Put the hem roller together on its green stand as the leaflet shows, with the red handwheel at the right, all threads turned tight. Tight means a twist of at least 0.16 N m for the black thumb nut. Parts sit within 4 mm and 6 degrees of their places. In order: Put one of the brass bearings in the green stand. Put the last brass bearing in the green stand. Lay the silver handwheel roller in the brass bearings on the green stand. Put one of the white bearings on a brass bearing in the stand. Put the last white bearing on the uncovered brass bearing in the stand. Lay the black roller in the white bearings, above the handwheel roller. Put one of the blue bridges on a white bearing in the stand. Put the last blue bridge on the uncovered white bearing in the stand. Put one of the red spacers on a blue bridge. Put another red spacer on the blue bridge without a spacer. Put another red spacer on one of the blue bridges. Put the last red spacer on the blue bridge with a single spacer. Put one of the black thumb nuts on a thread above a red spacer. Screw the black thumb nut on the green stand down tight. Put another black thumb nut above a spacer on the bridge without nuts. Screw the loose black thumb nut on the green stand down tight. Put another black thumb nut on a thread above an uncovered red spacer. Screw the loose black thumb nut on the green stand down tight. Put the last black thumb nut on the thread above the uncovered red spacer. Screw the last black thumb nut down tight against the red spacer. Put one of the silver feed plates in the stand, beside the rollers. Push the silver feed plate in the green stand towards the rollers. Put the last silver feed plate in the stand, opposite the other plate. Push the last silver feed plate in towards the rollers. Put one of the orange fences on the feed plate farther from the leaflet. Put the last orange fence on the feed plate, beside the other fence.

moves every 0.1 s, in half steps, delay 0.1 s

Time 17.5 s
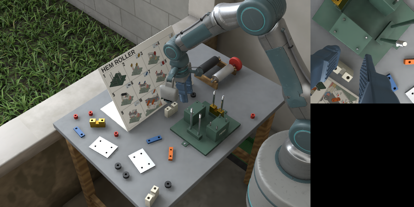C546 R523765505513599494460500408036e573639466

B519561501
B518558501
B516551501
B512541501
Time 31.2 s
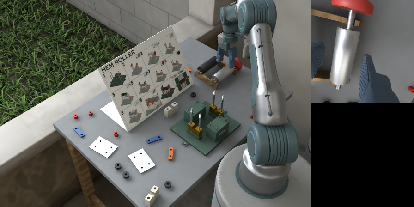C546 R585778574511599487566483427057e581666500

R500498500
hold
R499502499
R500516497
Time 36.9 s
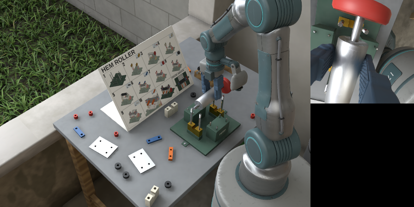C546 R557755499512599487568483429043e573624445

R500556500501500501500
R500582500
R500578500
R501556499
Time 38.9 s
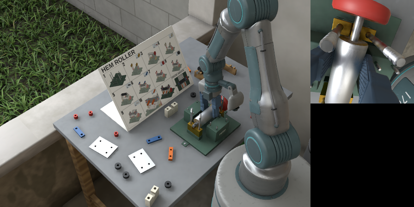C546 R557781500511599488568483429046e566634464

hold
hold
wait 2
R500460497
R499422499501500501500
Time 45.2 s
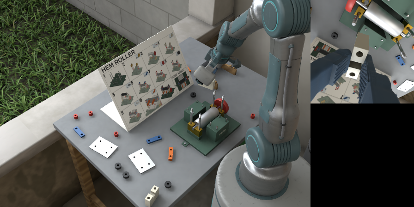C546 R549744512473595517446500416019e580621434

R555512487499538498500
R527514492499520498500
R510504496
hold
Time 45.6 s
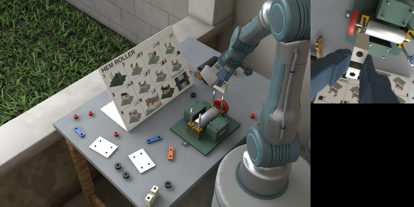C546 R559746510478595521428499431019e583620428

hold
R501514499
R503528500500498500500
R503528500
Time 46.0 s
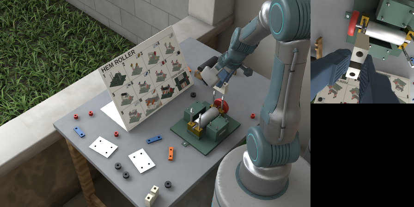C546 R559748510478595521428499430019e583620429

R501516499
R500510497500500500500
R500508497
R500510497
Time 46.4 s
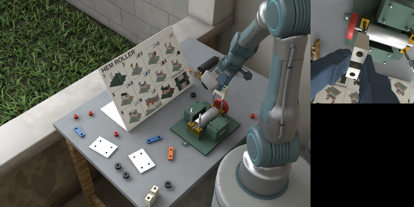C546 R559752510478595521429499430019e582621433

R500510497
hold
hold
hold
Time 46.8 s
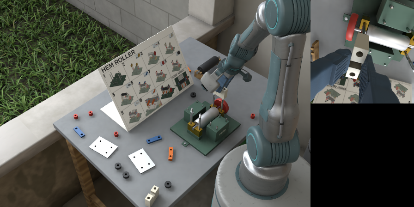C546 R559754510478595521429499430019e582621435

R500520497
R500546497
R500566497
R501570499
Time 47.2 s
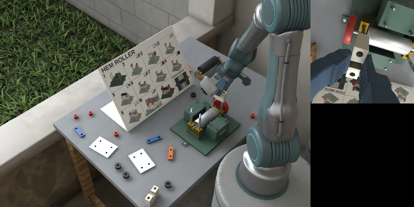C546 R559761510478595520429499430019e581622440

R503558497
R503542497
R501524496
R500514497
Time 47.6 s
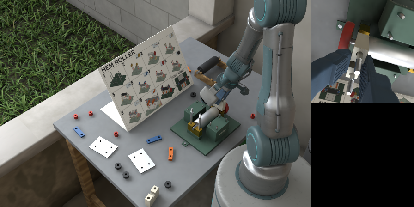C546 R559772510478595521429499430019e580626452

R500508497
R500506497500500500510
R499502496500500500508
hold
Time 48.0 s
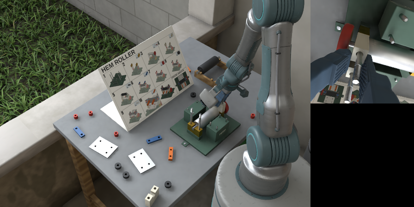C546 R559774510478595521429499430019e579628455

R499498496
hold
hold
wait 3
R500482497
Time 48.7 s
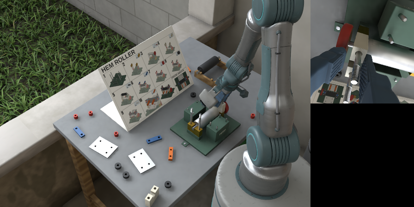C546 R559774510478595521429499430027e579628455

R500462497
R500438497
R499422496
R496412493499508499500
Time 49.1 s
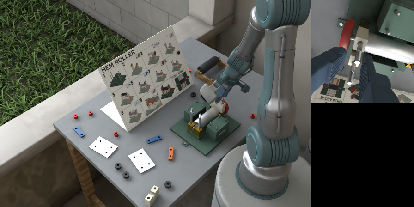C546 R559765510478595521429499430027e580625448

R490416482496518496509
R472434457494530495500
R454456431492540493500
R438478413489544494500
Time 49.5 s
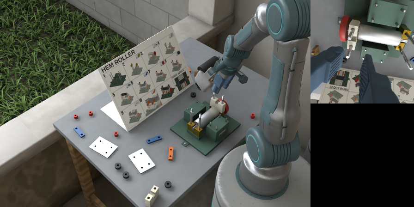C546 R555750504484596521419499442036e581620429

R433496404489548495500
R428512398487550495500
R424522389484552497500
R420528385484554499500
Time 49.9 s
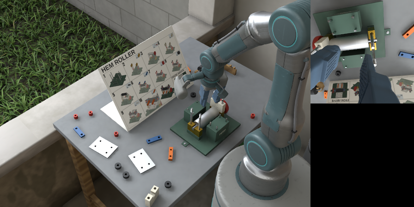C546 R541750484496598517404500473036e582619419

R419534384484556500500
R420540381484556502500
R418542382482556504500
R418544384482550505500
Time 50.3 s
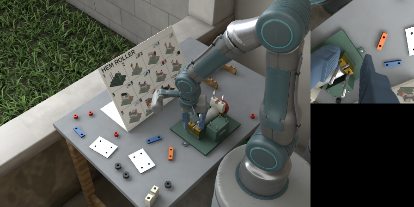C546 R524757461502600508401501513036e574620422

R420546387487536506500
R421548387491522505500
R422548387
R424552392
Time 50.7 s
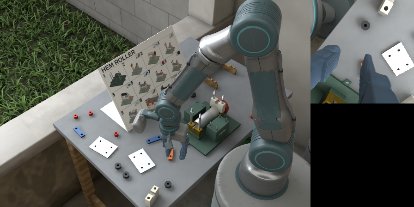C546 R507767438501600502407500535036e559622423

R427554397
R437552413
R455548434
R474536461
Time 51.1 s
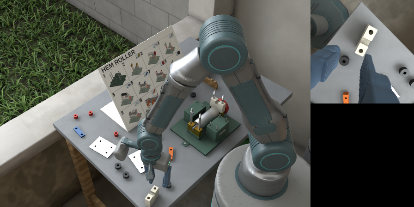C546 R493778419501600502406500535036e540629417

R491518482
hold
hold
hold
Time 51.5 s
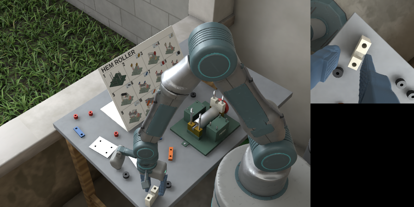C546 R490781415500600500407500535036e534632414

hold
hold
R503500501
hold
hold
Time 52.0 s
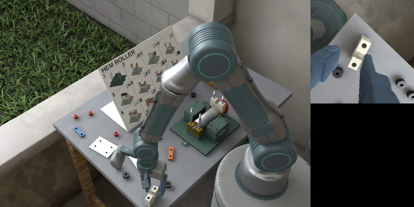C546 R490782415500600500407500536036e533633415

hold
R498504505500520500500
R493514509500536500500
R492524508500528500500
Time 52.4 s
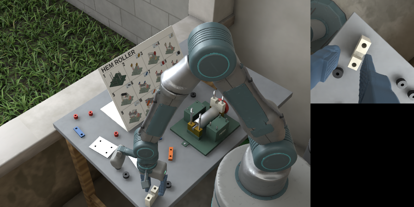C546 R490782416500600500408500540036e533633415

R499528503
R504528500501502502500
R508528498
R508524498
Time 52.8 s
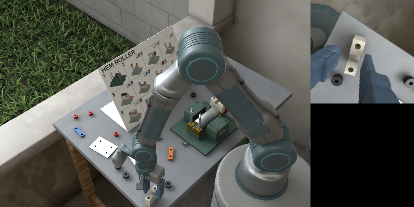C546 R489788417500600500414500551036e527637416

R505518497
R503510498
R503504498500500500464
hold
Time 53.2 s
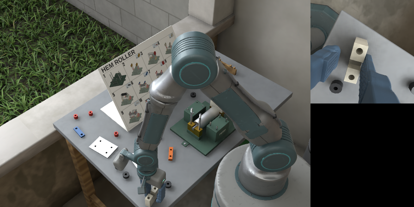C546 R490792416500600500414500552036e523639415

R503498501
hold
hold
hold
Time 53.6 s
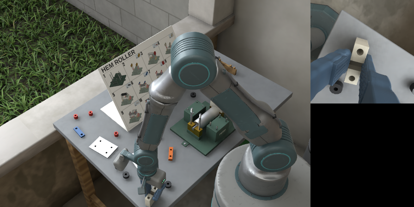C546 R490793416500600500414500552019e523639415

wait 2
R508466509500490500500
R516434523500478500500
R535414549499464503500
R551416575500454500500
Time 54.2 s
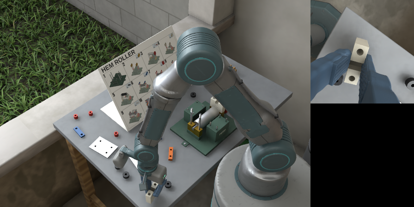C546 R491786418500600500411500545019e529635417

R560422592500450500500
R562428598502448499500
R566432598502448500500
R566434601502448498500
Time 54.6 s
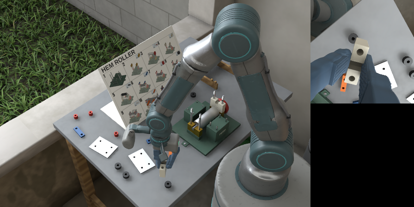C546 R502770436498600499401499511019e551625423

R568438603502448498500
R569442603502446498500
R570444603502446498500
R569446604502448499500
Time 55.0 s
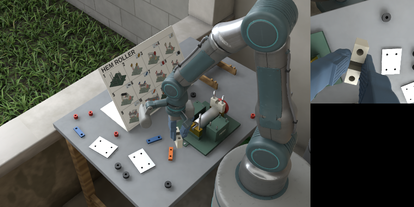C546 R516758457498600499404498473019e568621425

R568452603503450499500
R564460596504454497500
R553478579502462497500
R538494557502472497500
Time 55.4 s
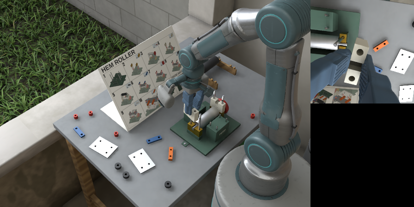C546 R529748478498600499420497441019e576620425

R520502529
R508500510501496499500
R501498499
hold
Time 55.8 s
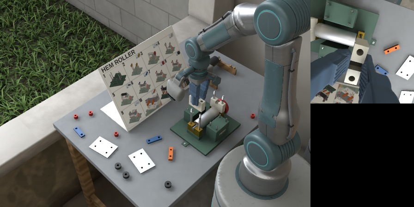C546 R534747486499600499428498431019e575620428

hold
hold
R499498499
hold
hold
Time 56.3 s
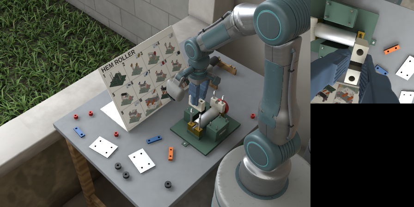C546 R534748486499600499428499431019e575620428

hold
R503512497
R503526497
R501526499501500501500
R500516500
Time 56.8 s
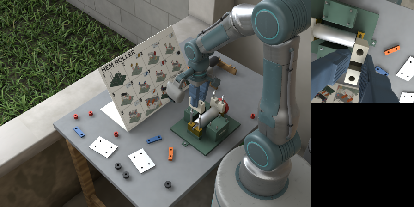C546 R534750485499600499428499431019e574621430

R501508499
R501508499
R500510497
R500510497
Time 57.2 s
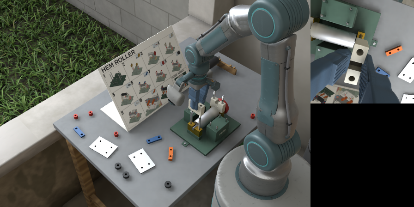C546 R534754486498600499428499431019e573621432

R501506499
R501500499
hold
hold
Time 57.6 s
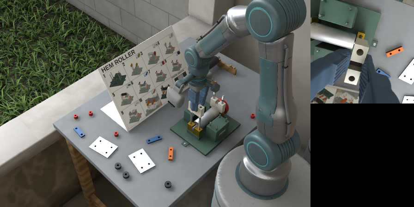C546 R534755485499600499428499431019e572621433

R501520499
R501544499
R501566499
R501574499
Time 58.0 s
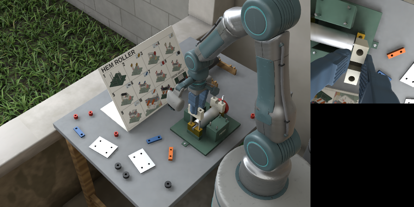C546 R534761486498600499428498431019e570622436

R503562497
R503540497
R503522497
R500514497
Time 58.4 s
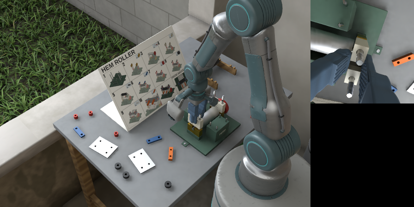C546 R534773486499600499428499431019e563627446

R500508497
R501506499500500500510
R500502497500500500508
hold
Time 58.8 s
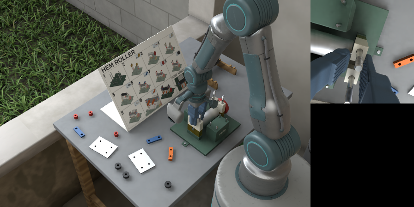C546 R534776485499600500428499431028e561628448

hold
hold
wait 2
R501462499
R501424499
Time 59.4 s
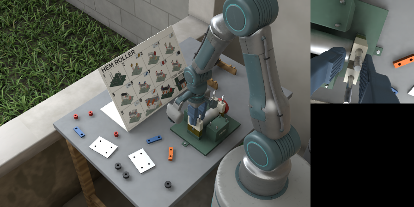C546 R534776485499600500428499431027e561628448

R503392503500506500500
R505390515500516500530
R511410553497530500500
R518442592497540500500
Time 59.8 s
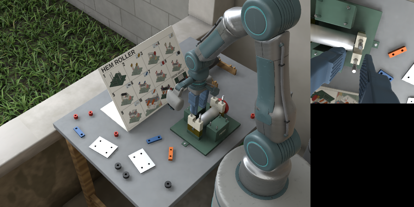C546 R534757486498600500424499435027e571622434

R524478621496548502500
R527500632499550502500
R530516633499550502500
R530524633501552503500
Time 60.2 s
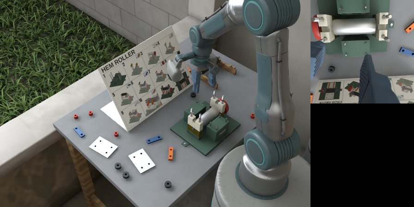C546 R538750509496600498408496461057e571624444

R530530633501552503500
R530534633502550500500
R528538632504550500500
R527540631504552502500
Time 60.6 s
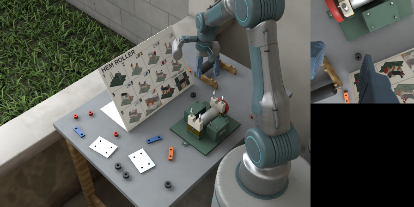C546 R544756537494600499400494497057e570634465

R527542630504552502500
R527544629504552501500
R527548627505550503500
R529550626505550502500
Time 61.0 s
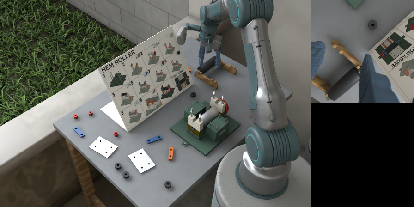C546 R549765564493600501406493533057e570649485

R526552621504550503500
R523552611504546502500
R519548585506538501500
R513540557506528501500
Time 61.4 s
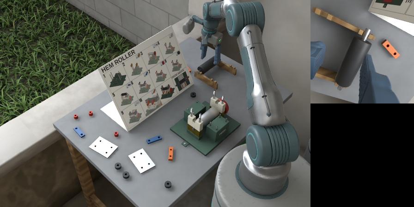C546 R554775589492600504423491563057e572670501

R505522526
R502508507503506500500
hold
hold
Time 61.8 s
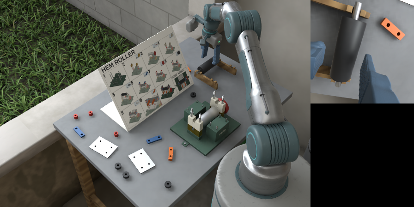C546 R556781597493599507432490572057e573678506

hold
hold
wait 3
R500514494500498500500
R498530493
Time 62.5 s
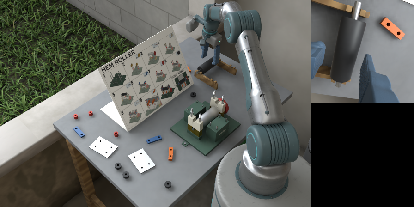C546 R556781597493599507432490572057e573678506

R498538493
R500532494
R503522494
R503516494
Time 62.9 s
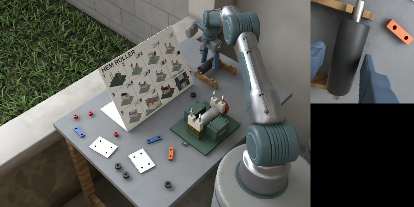C546 R556789596493600507431490572057e572681507

R503510494
hold
hold
R500496497500500500460
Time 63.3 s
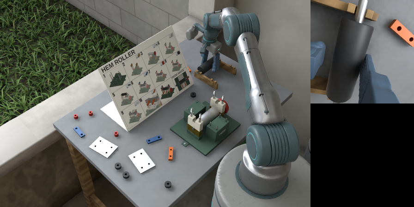C546 R556791596493599507431490572057e573682508

R500498497500500500460
R500498497501500499460
R500496497501500499460
R499496499500500500490
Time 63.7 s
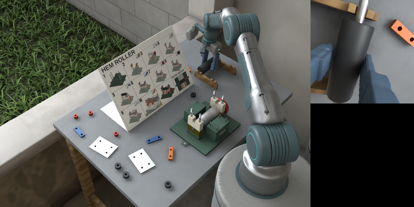C546 R556792596493600507431490572043e572682508

R499496499500500500490
R499496499503500500490
hold
hold
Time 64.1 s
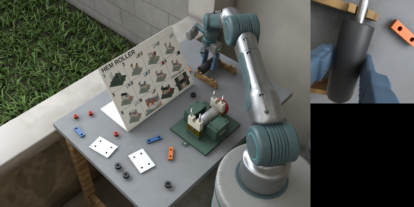C546 R556792596493599507431490572043e573682508

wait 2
R499470499
R498444496
R497422483500500500500
R496418463
